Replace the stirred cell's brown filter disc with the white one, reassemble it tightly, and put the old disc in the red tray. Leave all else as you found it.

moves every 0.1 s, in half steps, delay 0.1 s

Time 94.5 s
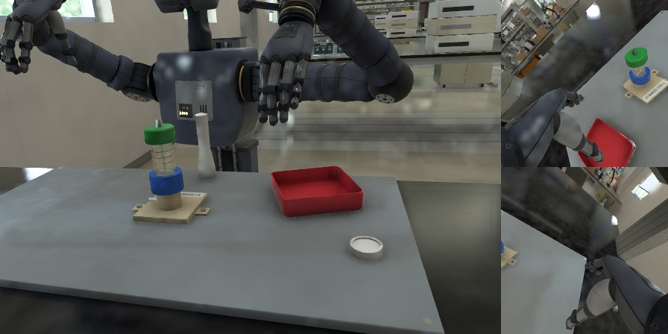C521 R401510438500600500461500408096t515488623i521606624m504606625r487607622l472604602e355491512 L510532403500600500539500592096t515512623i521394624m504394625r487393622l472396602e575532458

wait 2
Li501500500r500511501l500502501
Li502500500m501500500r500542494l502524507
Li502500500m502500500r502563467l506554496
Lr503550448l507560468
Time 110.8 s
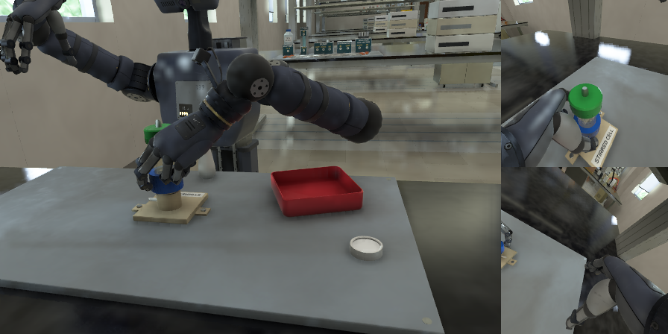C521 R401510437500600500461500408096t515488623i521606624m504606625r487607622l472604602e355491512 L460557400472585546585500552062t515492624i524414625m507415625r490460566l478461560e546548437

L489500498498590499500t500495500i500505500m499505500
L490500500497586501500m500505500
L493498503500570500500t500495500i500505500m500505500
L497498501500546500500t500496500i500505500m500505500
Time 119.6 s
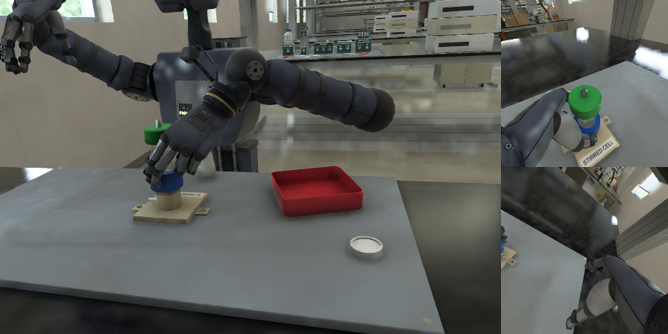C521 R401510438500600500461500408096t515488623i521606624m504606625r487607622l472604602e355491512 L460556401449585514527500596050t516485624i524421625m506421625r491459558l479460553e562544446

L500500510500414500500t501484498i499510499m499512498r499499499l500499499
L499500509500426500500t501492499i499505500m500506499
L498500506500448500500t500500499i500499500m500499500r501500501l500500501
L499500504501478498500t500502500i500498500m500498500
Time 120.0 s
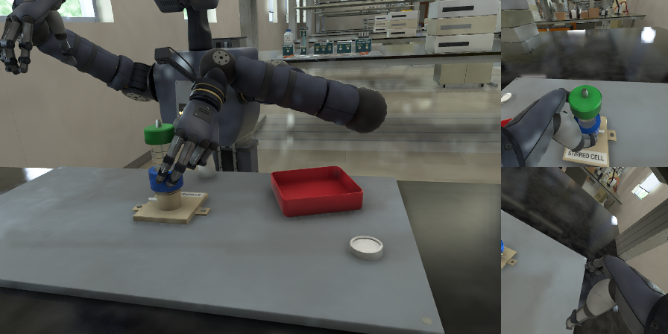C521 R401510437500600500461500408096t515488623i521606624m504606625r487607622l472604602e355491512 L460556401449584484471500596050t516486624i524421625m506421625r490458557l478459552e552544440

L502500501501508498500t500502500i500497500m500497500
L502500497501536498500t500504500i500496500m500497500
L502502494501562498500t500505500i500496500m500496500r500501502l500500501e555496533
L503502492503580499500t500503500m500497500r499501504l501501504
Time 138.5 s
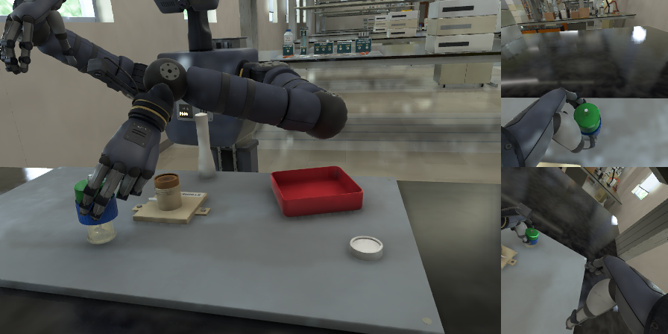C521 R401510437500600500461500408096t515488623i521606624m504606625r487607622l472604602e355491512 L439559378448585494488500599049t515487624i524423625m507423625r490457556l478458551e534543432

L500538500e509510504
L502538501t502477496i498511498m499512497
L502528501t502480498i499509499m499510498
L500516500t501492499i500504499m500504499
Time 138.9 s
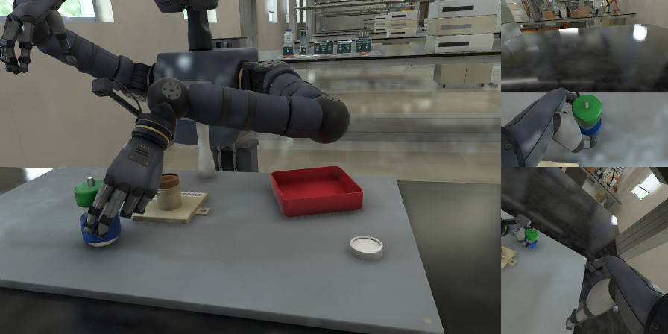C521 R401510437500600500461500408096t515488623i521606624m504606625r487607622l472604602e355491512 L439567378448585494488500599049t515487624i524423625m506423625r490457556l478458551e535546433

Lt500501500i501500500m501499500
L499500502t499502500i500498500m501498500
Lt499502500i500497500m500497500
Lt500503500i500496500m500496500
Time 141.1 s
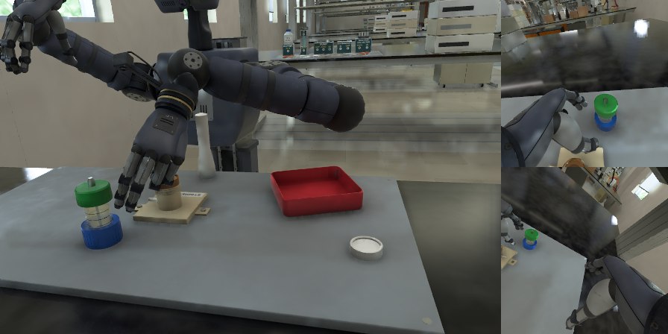C521 R401510438500600500461500408096t515488623i521606624m504606625r487607622l472604602e355491512 L452556384458590495490501600064t515493624i524414625m506414625r490460566l478461559e543540435

L524484567503512449500i500502500m500501500l501500500e478454493
L521488565502512451500t501489499i500506500m500505499r500500499l501500499e476452493
L515490552501508460500t500498500i500501500m500502500r500500501l501500500e476468493
L511494534501506474500t500501500m500501500r500500501e479478495
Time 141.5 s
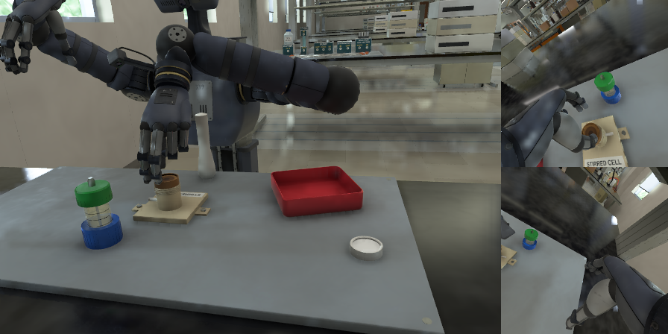C521 R401510438500600500461500408096t515488623i521606624m504606625r487607622l472604602e355491512 L458553398491600498499502600050t515485624i524420625m506419625r490460565l479461559e540531434

L506498516502504487500l500500501e489490498
hold
hold
hold
L499506502
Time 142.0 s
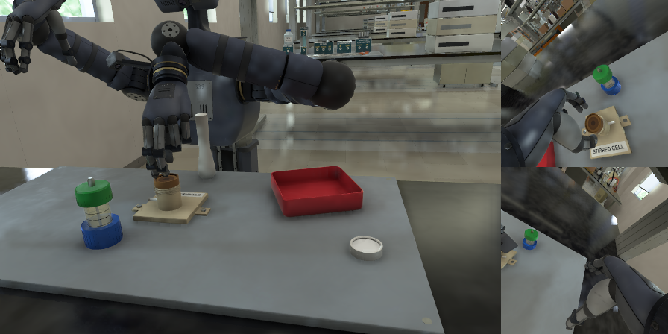C521 R401510437500600500461500408096t515488623i521606624m504606625r487607622l472604602e355491512 L460552401500600499501501600054t515488624i524419625m506419625r490460566l479461560e537528433

L499514502
L499524502
L500530500
L500526500
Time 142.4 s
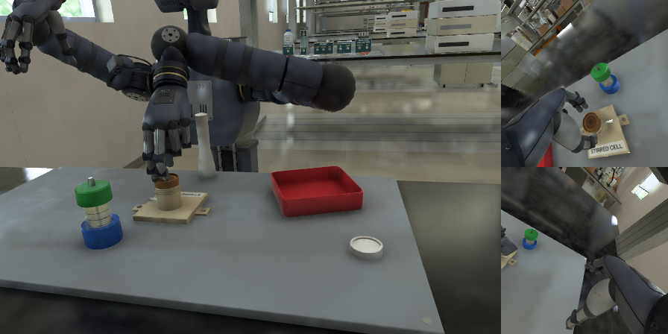C521 R401510438500600500461500408096t515488623i521606624m504606625r487607622l472604602e355491512 L459556402500600499501501600054t515488624i524419625m506419625r490460566l479461560e538531433

L500518500
hold
hold
L500500500t500495500i500504500m500504500
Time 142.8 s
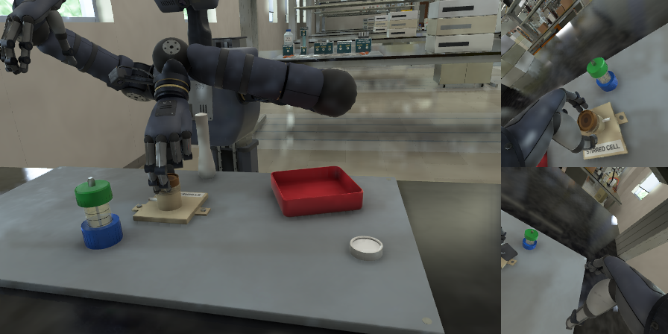C521 R401510438500600500461500408096t515488623i521606624m504606625r487607622l472604602e355491512 L459559402500600499501501600054t515488624i524419625m506419625r490460566l479461560e538532433

Li500505500m500505500
Lt500495500i500505500m500505500
Lt500496500i500505500m500505500
Lt500499500i500501500m500501500r500500499
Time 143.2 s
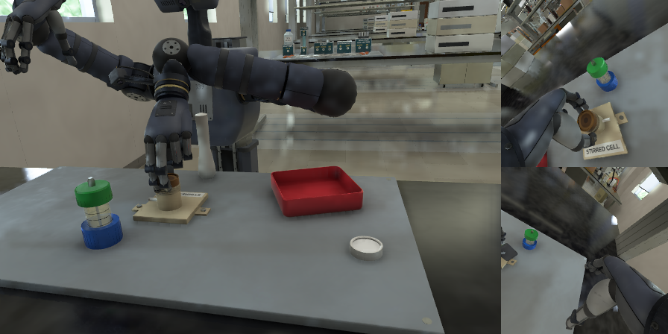C521 R401510438500600500461500408096t515488623i521606624m504606625r487607622l472604602e355491512 L459559402500600499501501600044t515483624i524424625m506424625r490460566l479461560e538532433

Lt500499500i500501500m500501500r500500498l500500499
Lt500498500m500501500l500500498
Li500501500r500500498
Li500501500
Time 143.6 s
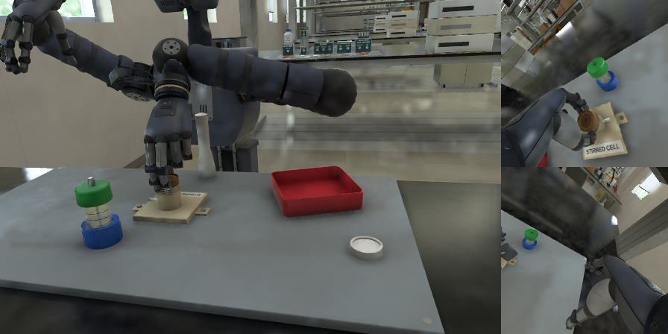C521 R401510438500600500461500408096t515488623i521606624m504606625r487607622l472604602e355491512 L459559402500600499501501600041t515481624i524425625m506425625r490460565l479461558e538532433

Li500502500m500502500
Lt500499500
Lt500498500
hold
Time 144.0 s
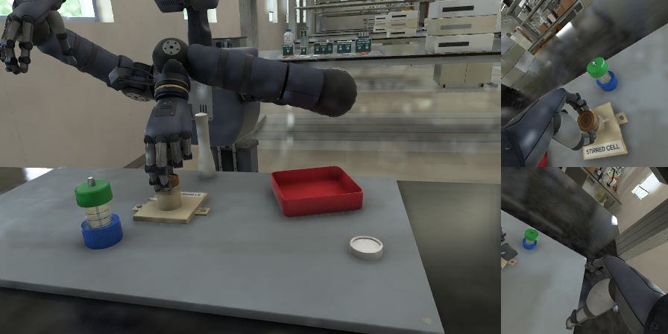C521 R401510437500600500461500408096t515488623i521606624m504606625r487607622l472604602e355491512 L459559401500600499501501600039t515480624i524426625m506426626r490460564l479461558e538532433

Li500502500
L502500501
L502498501i500501500
L502494501t500499500
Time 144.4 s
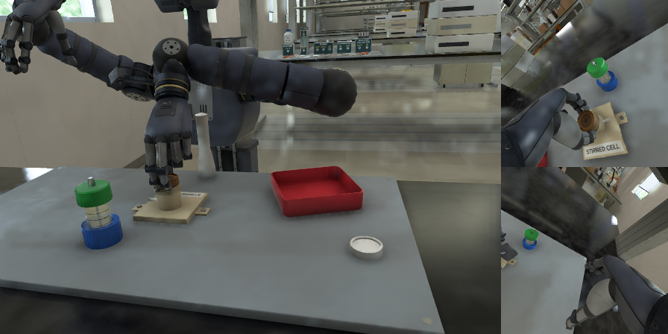C521 R401510437500600500461500408096t515488623i521606624m504606625r487607622l472604602e355491512 L460559402500600499501501600039t515480625i524426626m506426626r490460564l479461558e538532433

L502488501
L500478500
L500472500r500500501
L499476502
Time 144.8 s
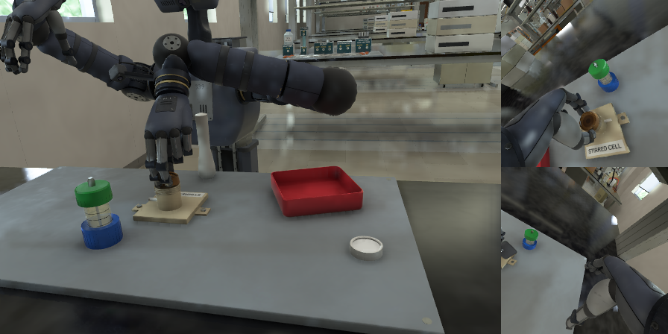C521 R401510438500600500461500408096t515488623i521606624m504606625r487607622l472604602e355491512 L460556402500600499501501600037t515479625i524427625m506427625r490460564l479461558e538530433

L500484500
L500492500l500500501
hold
hold
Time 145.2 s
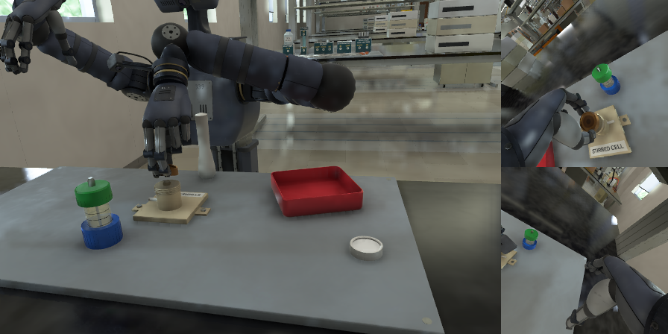C521 R401510438500600500461500408096t515488623i521606624m504606625r487607622l472604602e355491512 L460553402500600499501501600037t515479625i524427625m506427625r490460565l479461558e537529433

L512500501
L528502502
L553504504
L574506505
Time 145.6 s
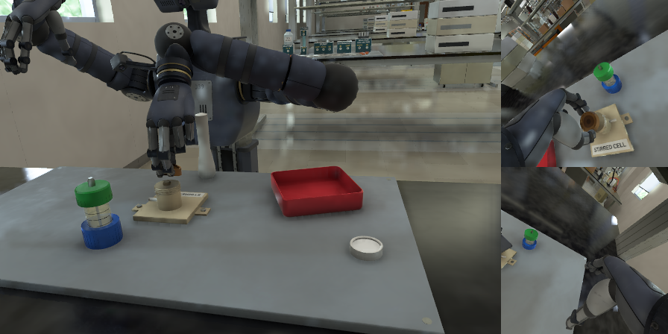C521 R400510438500600500461500408096t515488623i521606624m504606625r487607622l472604602e355491512 L464553402500600498501502600037t515479625i524427625m506427625r490460565l478461559e543530435

L592506507e586504541
L599506507500502500500
L604506508
L604508508
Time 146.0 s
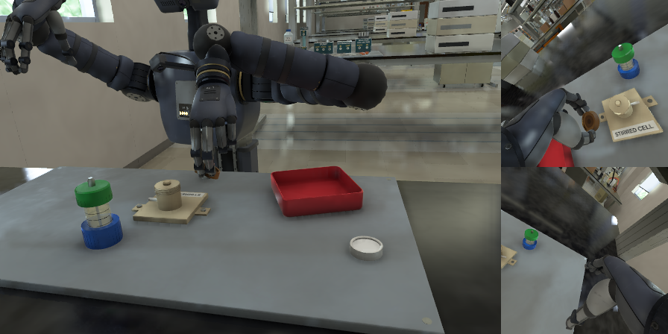C521 R401510437500600500461500408096t515488623i521606624m504606625r487607622l472604602e355491512 L484555403500600498502502600037t515479625i524427625m506427625r490460565l478461559e563532446

L602508507
L601508508500502500500
L602506507
L601508508
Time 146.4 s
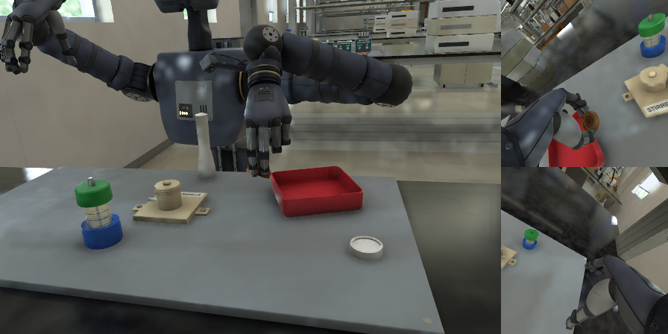C521 R401510437500600500461500408096t515488623i521606624m504606625r487607622l472604602e355491512 L506556405500600498503502600037t515479625i524427625m506427625r490460565l478461559e580534464

L595516507
L581528505501502498500
L551540503
L522546503
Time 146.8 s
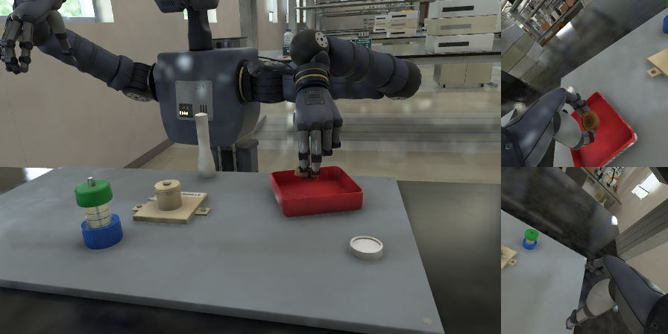C521 R401510438500600500461500408096t515488623i521606624m504606625r487607622l472604602e355491512 L524560406500600498504502600037t515479625i524427625m506427625r490460565l478461559e588534478

L504540501
L500530500
L498516499i500499500m500499500
Lt500502500m500498500r500500501
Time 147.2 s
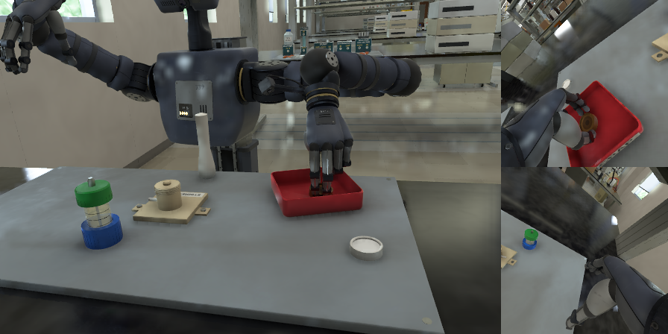C521 R401510437500600500461500408096t515488623i521606624m504606625r487607622l472604602e355491512 L527569406500600499504501600037t515479625i524427625m506427625r490460565l478461559e590534483

Lt500502500i500498500l501500501
L500500500m500499500r500500501
Ll500500501
Lt500503500i500497500m500497500
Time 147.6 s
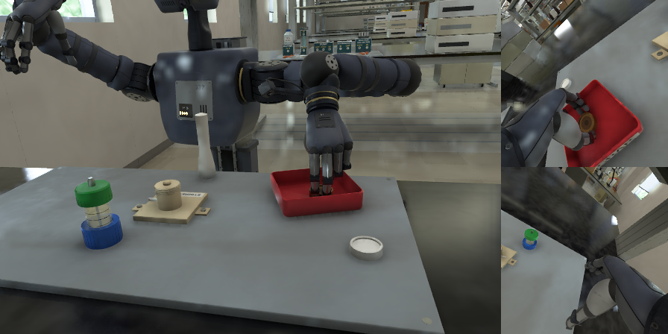C521 R401510437500600500461500408096t515488623i521606624m504606625r487607622l472604602e355491512 L527569406500600499504501600041t515481625i524425625m506425625r490460566l479461559e590534483

Lt500506500i500495500m500495500
Lt500505500
Li500497500
hold
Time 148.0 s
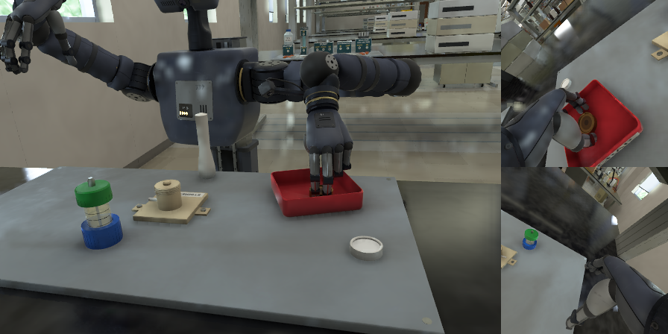C521 R401510438500600500461500408096t515488623i521606624m504606625r487607622l472604602e355491512 L527569406500600499504501600051t515486625i524420625m506420626r490460566l478461560e590534483

hold
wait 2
L500488500t500502500i500499500m500498500
L499476497
L502460487i500499500
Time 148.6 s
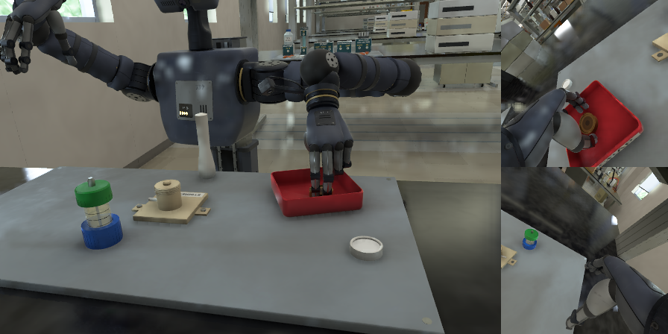C521 R401510438500600500461500408096t515488623i521606624m504606625r487607622l472604602e355491512 L527567406500600498504502600054t515488625i524419625m506419626r490460566l478461560e590534482

L506452470
L512468440
L515490414
L518504403500498500500
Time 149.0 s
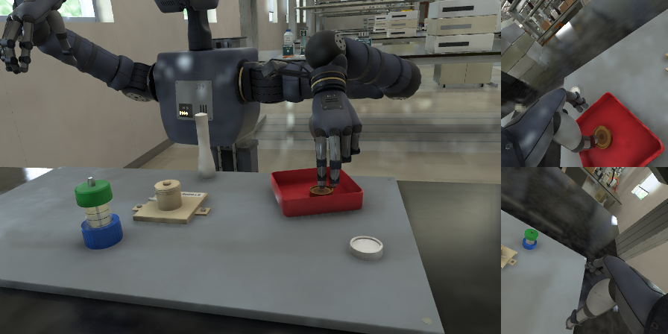C521 R401510438500600500461500408096t515488623i521606624m504606625r487607622l472604602e355491512 L529560394500600499504501600055t515488625i524419625m506418626r490460566l478461560e586534473

L519508401
Re501500498 L518508403e467500449
L518508406
L517508412
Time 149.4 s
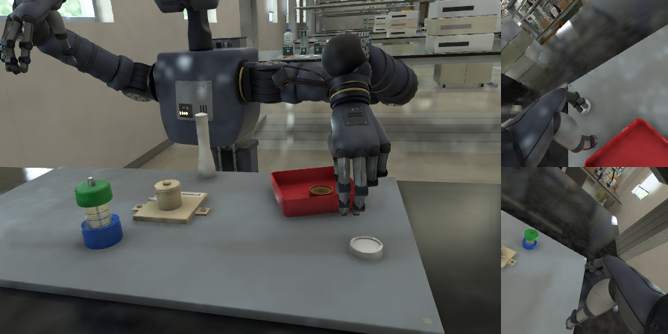C521 R401510438500600500461500408096t515488623i521606624m504606625r487607622l472604602e355491512 L533561373500600500503501600055t515488625i524419625m506418626r490460566l478461560e578535462

L515514425
L510518454
L505518479
L501512496
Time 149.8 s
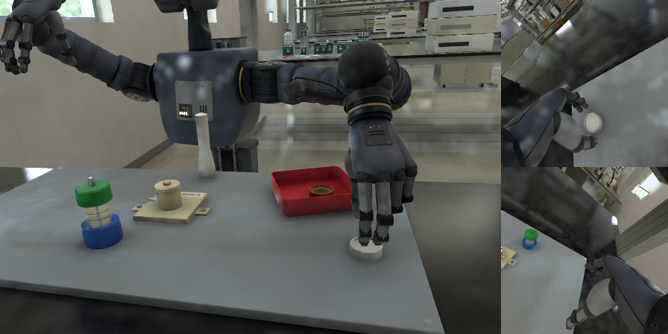C521 R401510437500600500461500408096t515488623i521606624m504606625r487607622l472604602e355491512 L535565362500600499503501600055t515488625i524419625m506418626r490460566l478461560e573536456

hold
hold
hold
L502508501
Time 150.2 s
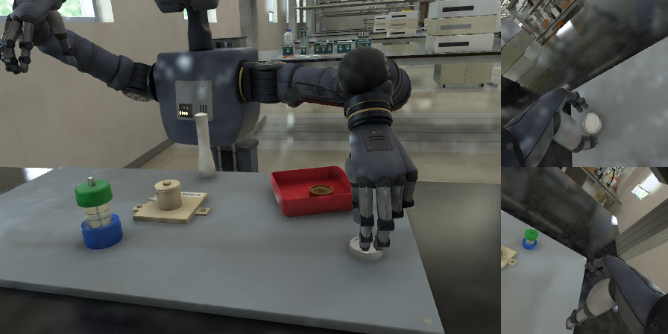C521 R401510438500600500461500408096t515488623i521606624m504606625r487607622l472604602e355491512 L535566362500600499503501600055t515488625i524419625m506418626r490460566l478461560e573536456

L502516501
L502520501
L500520500499498502500
L500518500
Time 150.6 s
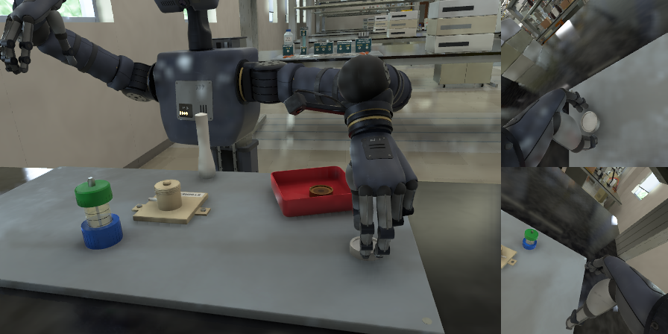C521 R401510438500600500461500408096t515488623i521606624m504606625r487607622l472604602e355491512 L536570362500600498503502600055t515488625i524419625m506418626r490460566l478461560e574537457

L500514500
L502508501
hold
hold
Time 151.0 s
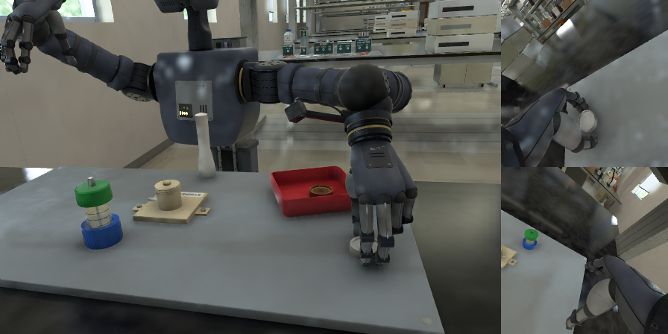C521 R401510438500600500461500408096t515488623i521606624m504606625r487607622l472604602e355491512 L536572362499600498502502600055t515488625i524419625m506418626r490460566l478461560e574537457

L500502500
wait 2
L500500500t500495500i500505500m500505500
L500498500
Lt500495500i500505500m500505500
Lt500496500i500504500m500504500
Lt500499500i500501500m500501500
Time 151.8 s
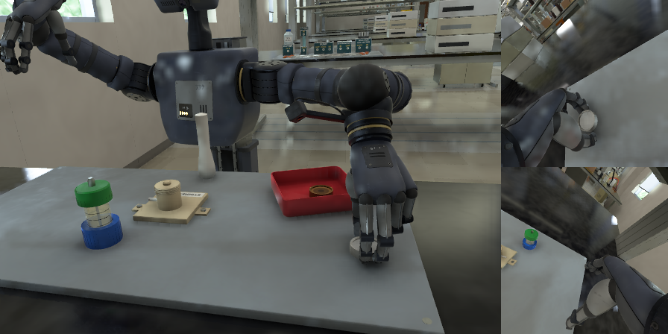C521 R401510437500600500461500408096t515488623i521606624m504606625r487607622l472604602e355491512 L536571362500600498502502600045t515484625i524424626m506424626r490460566l478461560e574537457

Lt500498500i500501500m500501500r500500499l501500499
Lt500498500i500501500m500501500r499500500l501500500
Li500502500m500502500r500500499l500500499
Li500501500m500501500r500500501l500500501
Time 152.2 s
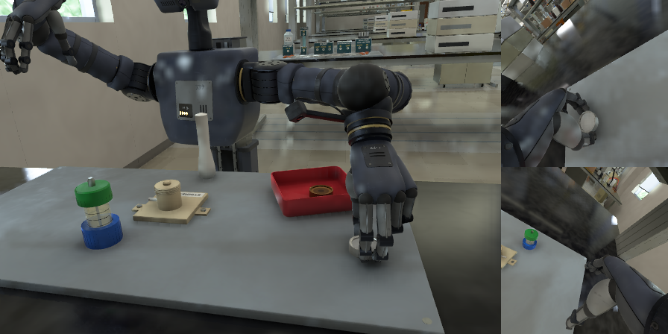C521 R401510438500600500461500408096t515488623i521606624m504606625r487607622l472604602e355491512 L536571362500600498502502600041t515481625i524426626m506425625r490460566l479461559e574537457

hold
L500494500
L500486500
L499474502l500500499
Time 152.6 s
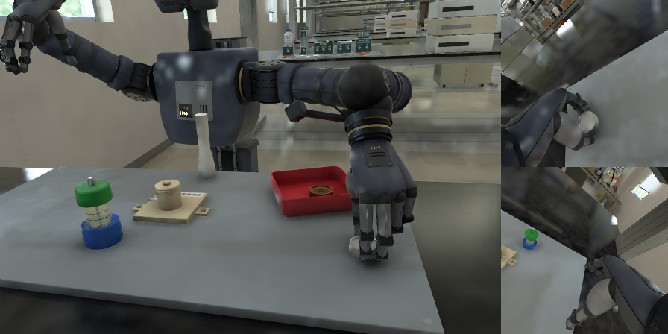C521 R401510438500600500461500408096t515488623i521606624m504606625r487607622l472604602e355491512 L536570362500600498502502600040t515481625i524427626m506426626r490460566l479461560e574537457

L499466502
L500470500
L498480499
hold
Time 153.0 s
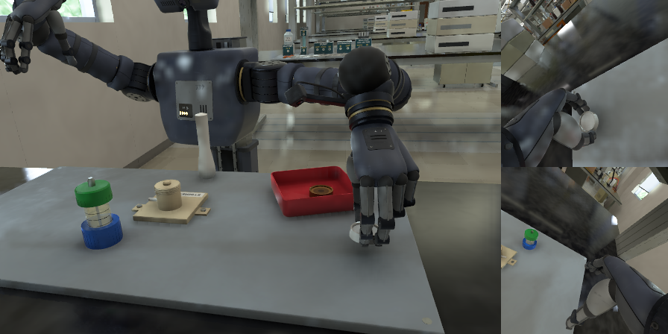C521 R401510438500600500461500408096t515488623i521606624m504606625r487607622l472604602e355491512 L536564362499600498502502600040t515481625i524427626m506426626r490460566l479461559e573536456

hold
hold
L488496507
L475494515
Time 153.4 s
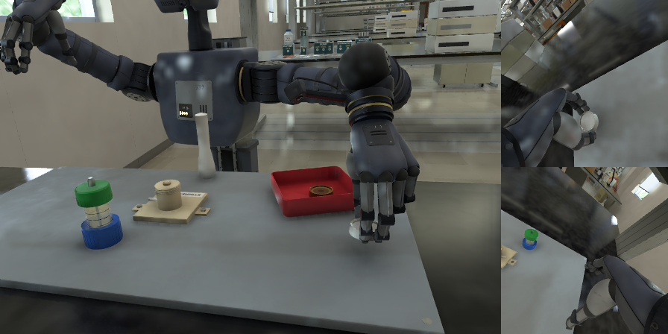C521 R401510437500600500461500408096t515488623i521606624m504606625r487607622l472604602e355491512 L536564362500600498502502600040t515481625i524427626m506426626r490460566l479461559e573536456

L457492524
L441490530
Re501500498 L425486539e490492490
L416484545e486490485
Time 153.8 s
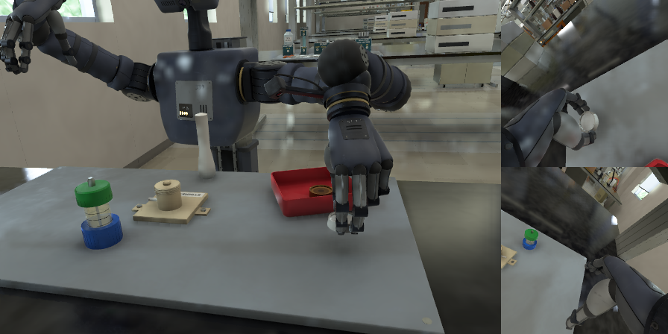C521 R401510438500600500461500408096t515488623i521606624m504606625r487607622l472604602e355491512 L525562367500600498502502600040t515481625i524427626m506426626r490460566l479461559e572535455

L412484547e479494478
L411486546501500498500e474496475
L413484545e467494470
L412484547e465494469
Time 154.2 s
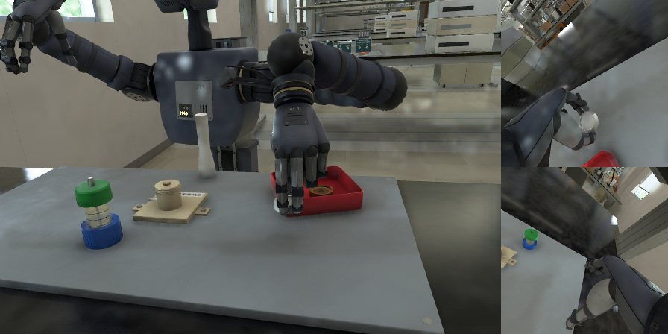C521 R401510438500600500461500408096t515488623i521606624m504606625r487607622l472604602e355491512 L506559377500600498502502600040t515481625i524427626m506426626r490460566l479461559e567534449

Re499496502 L412484547e459490467
L412486547e455490467
L413484545e449492465
L412484544500498500500e440484464
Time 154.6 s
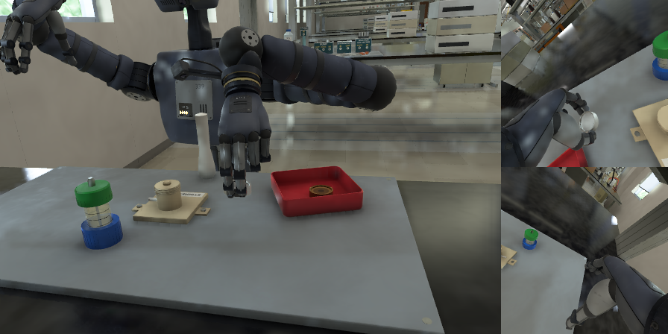C521 R401510438500600500461500408096t515488623i521606624m504606625r487607622l472604602e355491512 L489556386500600498502502600040t515481625i524427626m506426626r490460566l479461559e560533444

L411484546
L413484545
L420488542
L432494536
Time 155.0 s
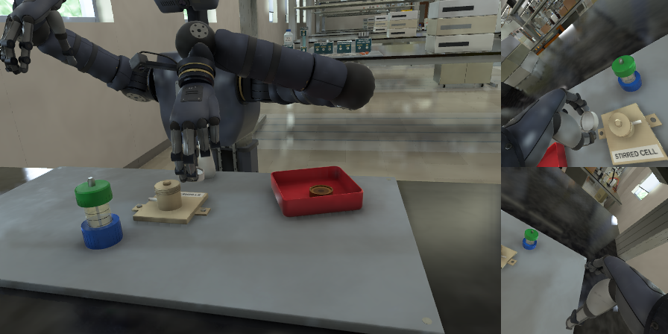C521 R401510438500600500461500408096t515488623i521606624m504606625r487607622l472604602e355491512 L468552397500600498501502600040t515481625i524427626m506426626r490460566l479461559e542529435

L458504522
L482514509
L496512502
hold
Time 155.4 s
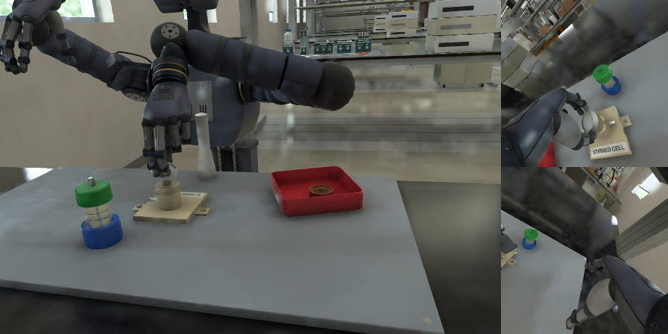C521 R400510438500600500461500408096t515488623i521606624m504606625r487607622l472604602e355491512 L460553401500600498501502600040t515481625i524427626m506426626r490460566l479461559e537529433

hold
hold
hold
L502500501
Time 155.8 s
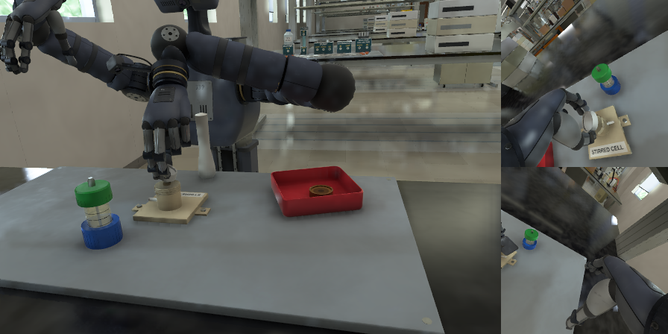C521 R401510438500600500461500408096t515488623i521606624m504606625r487607622l472604602e355491512 L459553401500600498501502600040t515481625i524427626m506426626r490460566l479461559e537529433

hold
hold
hold
hold
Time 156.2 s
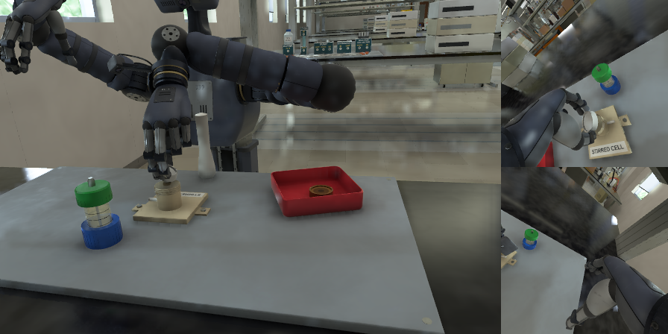C521 R401510438500600500461500408096t515488623i521606624m504606625r487607622l472604602e355491512 L460554401500600498501502600040t515481625i524427626m506426626r490460566l479461559e537530433

hold
hold
L500506500
L499510502
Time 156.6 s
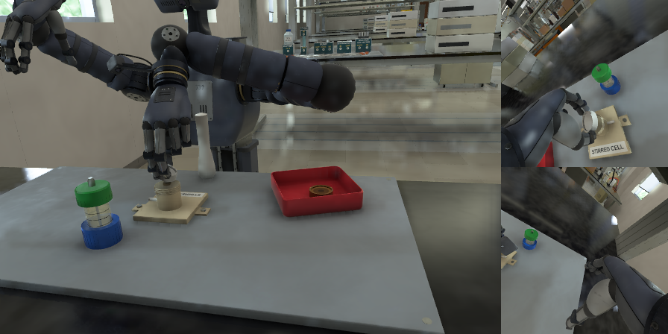C521 R401510438500600500461500408096t515488623i521606624m504606625r487607622l472604602e355491512 L460554401500600498501502600040t515481625i524427626m506426626r490460566l479461559e537530433

L499514502
L499514502502500501500
L499514502
L499512502
